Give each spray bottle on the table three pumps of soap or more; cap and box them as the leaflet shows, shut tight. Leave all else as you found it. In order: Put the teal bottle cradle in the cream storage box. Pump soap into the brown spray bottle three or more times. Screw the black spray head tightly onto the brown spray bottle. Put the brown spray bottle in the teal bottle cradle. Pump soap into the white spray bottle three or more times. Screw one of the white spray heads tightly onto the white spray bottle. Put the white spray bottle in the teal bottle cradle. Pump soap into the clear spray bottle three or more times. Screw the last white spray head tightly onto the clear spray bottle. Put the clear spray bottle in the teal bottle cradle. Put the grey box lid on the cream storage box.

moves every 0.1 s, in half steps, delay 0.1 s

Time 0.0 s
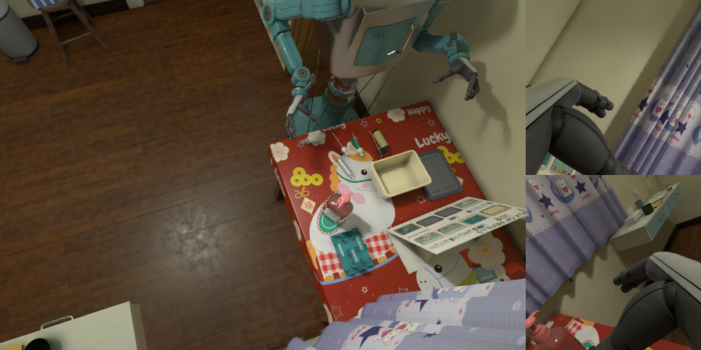C567 R550784417553527419416503446096t515488623i521606624m504606625e521749532 L666728426427510433438532572096t515512623i521394624m504394625e673776532

hold
R505490493493494495500
R514474481485484489500
R521464473479476486500
R522460471477474487500
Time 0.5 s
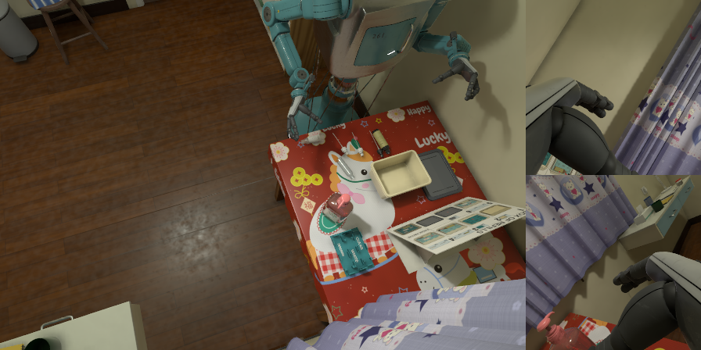C567 R552780415560518422420503440096t515488623i521606624m504606625e521750531 L666728426427510433438532572096t515512623i521394624m504394625e673776532

R524456468476474491500
R527452465475472497500
R526452460475474505500
R523454456479476515500
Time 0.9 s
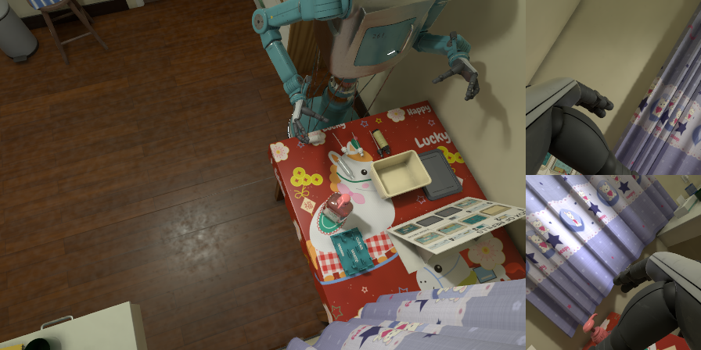C567 R558770408575503434434494425096t515488623i521606624m504606625e511750521 L666728426427510433438532572096t515512623i521394624m504394625e673776532

R521460455485480524500
R515470454491484533500
R509480455497490535500
R505488456502492536500
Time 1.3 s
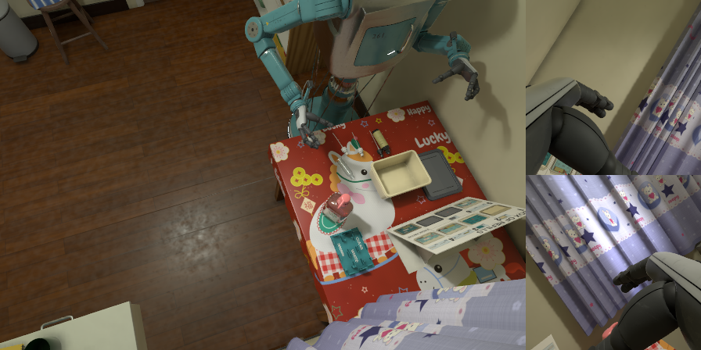C567 R562763399582512444448475419096t515488623i521606624m504606625e504749508 L666728426427510433438532572096t515512623i521394624m504394625e673776532

R501492459504494538500e604586508
R500498461506494538500e611584492
R495508460510498537500e579558469
R495512458512498536500
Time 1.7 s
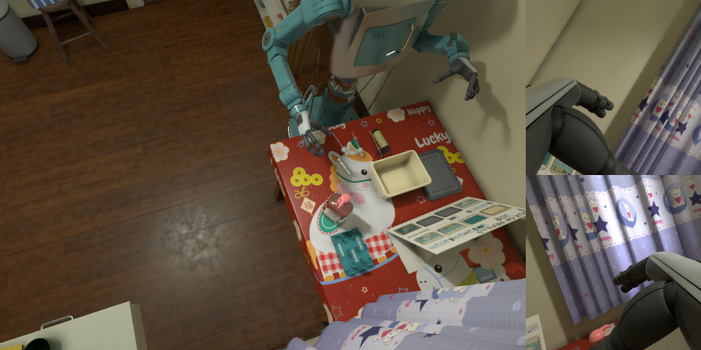C567 R563763390578535448460465415096t515488623i521606624m504606625e521763507 L666728426427510433438532572096t515512623i521394624m504394625e673776532

R493512457514498536500
R495512456516498535500
R494514454516500535500
R492516455516500535500
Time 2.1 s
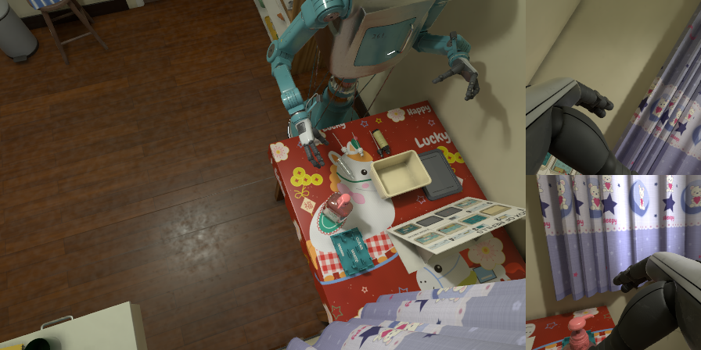C567 R561767381566559454470465411096t515488623i521606624m504606625e526768495 L666728426427510433438532572096t515512623i521394624m504394625e673776532

R493512467512500526500
R497506484505500513500
hold
hold
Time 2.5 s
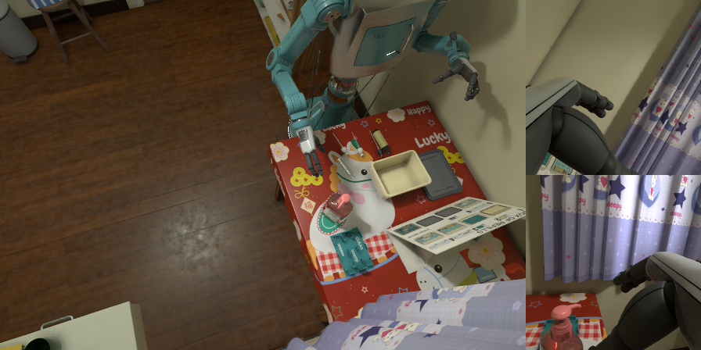C567 R559769376556572459475467409096t515488623i521606624m504606625e525768485 L666728426427510433438532572096t515512623i521394624m504394625e673776532

hold
hold
B499496501
B496490504
R498500500 B494482507
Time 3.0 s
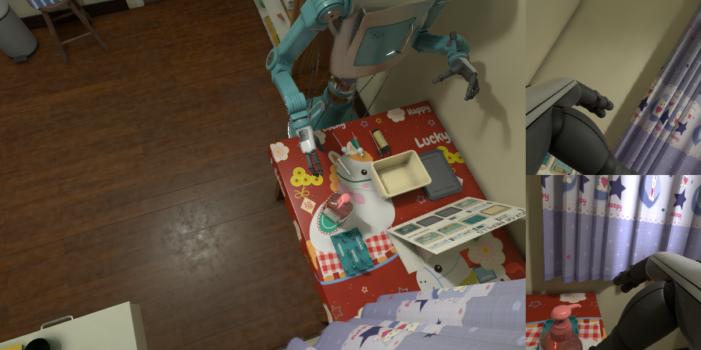C567 R559769376556572459476467409096t515488623i521606624m504606625e524768485 L665728426427510432438532572096t515512623i521394624m504394625e672776532

B491475509
B489469511
B487464513
B486458515
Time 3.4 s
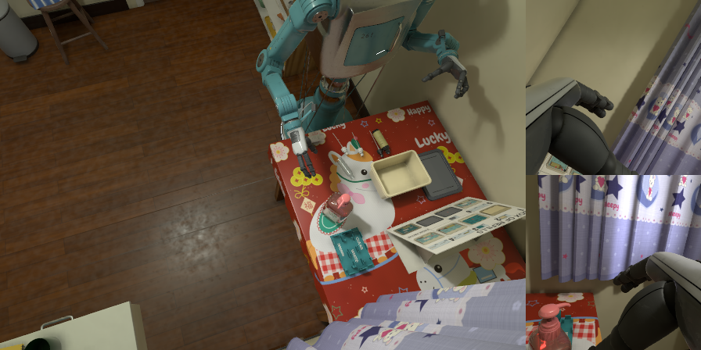C567 R551769375557572460479467408096t515488623i521606624m504606625e515768483 L655728428429510430436532570096t515512623i521394624m504394625e661776534

B484452517
B482448519
B481444521
B480440522
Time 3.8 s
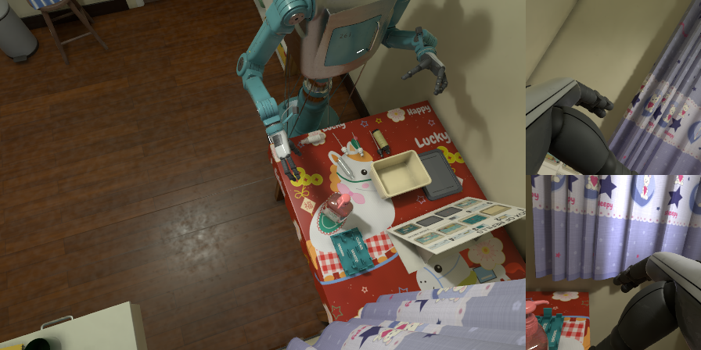C567 R536769372560572464484467407096t515488623i521606624m504606625e495768478 L637728431433510427432532566096t515512623i521394624m504394625e639776537

B479437522
B478435523
B478434524
B478433525
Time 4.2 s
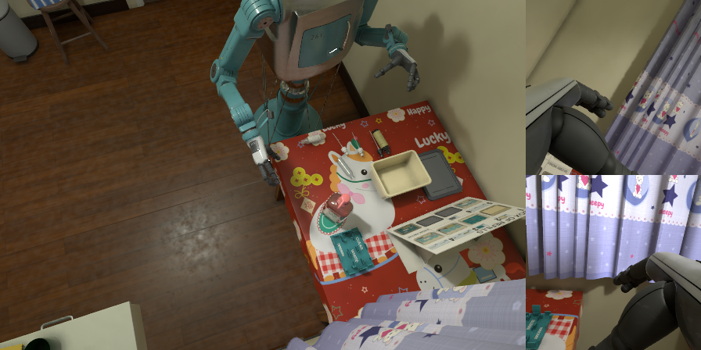C567 R517769367562572468490467406096t515488623i521606624m504606625e469768470 L614728433438510422428532561096t515512623i521394624m504394625e608776539

B477433525
B477433524
B478434523
B479436523
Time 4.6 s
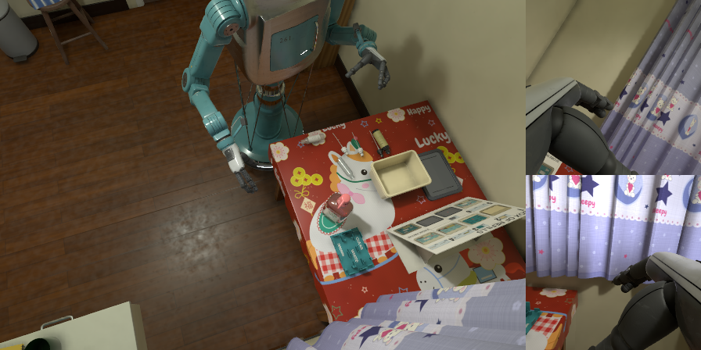C567 R497769360564572473497467406096t515488623i521606624m504606625e442768460 L589728434444510418423532556096t515512623i521394624m504394625e575776539

B480440522
B481443521
B482447519
B483451518
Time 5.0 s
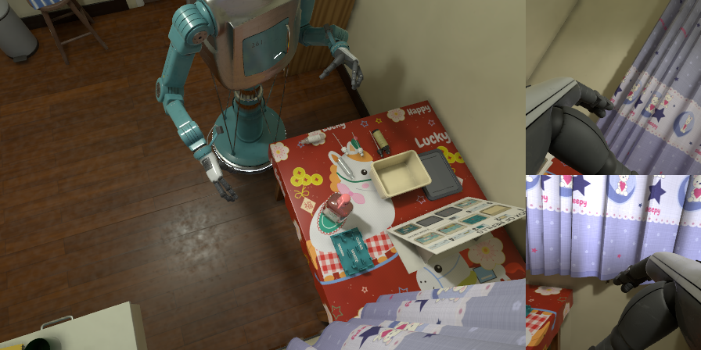C567 R480769353566572477503467406096t515488623i521606624m504606625e418768448 L567728432450510414420532550096t515512623i521394624m504394625e546776536

B485457516
B487462514
B489468511
B491474509
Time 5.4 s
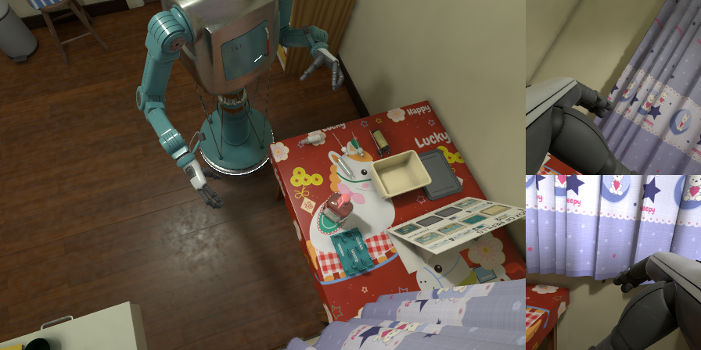C567 R469769347567572480508467406096t515488623i521606624m504606625e401768439 L552728431454510412418532547096t515512623i521394624m504394625e524776533

B493481507
B496488505
B498495502
B500496505
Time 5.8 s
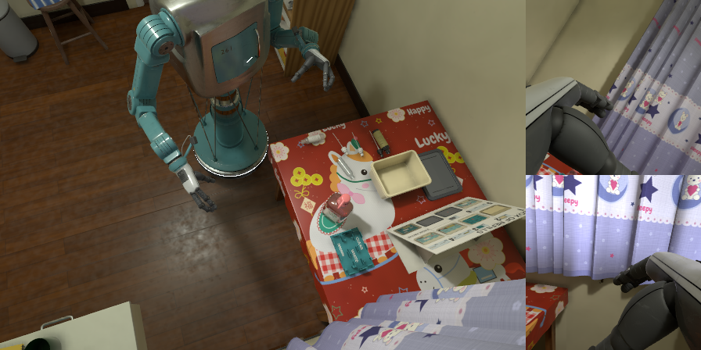C567 R464769345567571481510467406096t515488623i521606624m504606625e393768435 L545728430456510411417532545096t515512623i521394624m504394625e515776531

B502491513
B504482524
B505473534
B507465544
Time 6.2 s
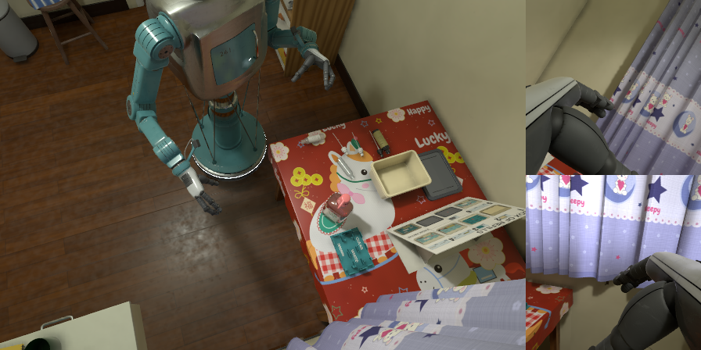C567 R469769341568572485514466407096t515488623i521606624m504606625e393768429 L546728430460510409415532541096t515512623i521394624m504394625e511776530

B509459553
B510454560
B511450566
B513446572
